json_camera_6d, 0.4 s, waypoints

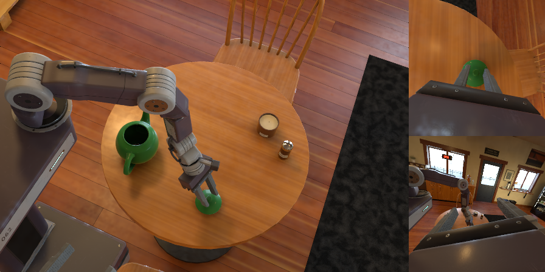R -224 243 950, 53 -69 50, 81 24 -54, 110. L 16 193 1564, 31 69 66, -61 67 -42, 38. Camera 1508, 6 -49 -87
{"right": {"position": [-0.224, 0.243, 0.950], "rotation": [-0.250, -0.689, -0.681, 0.810, 0.237, -0.537], "gripper": 0.110}, "left": {"position": [0.016, 0.193, 1.564], "rotation": [0.735, 0.270, -0.622, -0.606, 0.674, -0.423], "gripper": 0.038}}

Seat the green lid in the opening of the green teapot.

{"right": {"position": [-0.224, 0.243, 0.950], "rotation": [-0.251, -0.689, -0.680, 0.809, 0.236, -0.538], "gripper": 0.110}, "left": {"position": [0.017, 0.197, 1.570], "rotation": [0.735, 0.269, -0.623, -0.605, 0.675, -0.422], "gripper": 0.038}}
